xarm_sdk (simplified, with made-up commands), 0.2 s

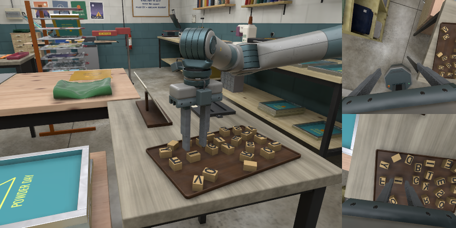R 626 -499 54, -1 -1 -100, -97 23 0, 41. L 565 -98 219, 0 0 -100, 0 -100 0, 128. Base. Camera 1047 -86 361, -59 -72 -35, -77 64 -1
right.set_servo_cartesian([626.3, -498.9, 54.5, 179.8, -0.5, -103.5])
right.set_gripper_position(271)
left.set_servo_cartesian([565.2, -97.9, 218.6, -179.9, 0.1, 0.0])
left.set_gripper_position(850)
base.move(0.0, 0.0, 0.0)

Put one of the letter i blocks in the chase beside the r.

right.set_servo_cartesian([629.0, -496.8, 52.9, 180.1, -0.2, -103.5])
left.set_servo_cartesian([565.3, -98.1, 218.5, -179.9, 0.1, 0.0])
base.move(0.0, -0.1, 0.0)
